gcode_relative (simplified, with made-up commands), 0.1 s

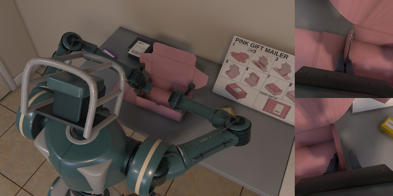R 512 -190 887, 54 -12 -83, -6 -99 10, 32. L 513 44 878, 41 0 -91, -1 -100 0, 3. Base. Camera -262 -360 1964, 54 27 -80, 45 -90 0

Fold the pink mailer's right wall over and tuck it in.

T2 G91 G1 X0.0 Y0.0 Z0.0 A0.0 B0.0 C0.0 S0.4
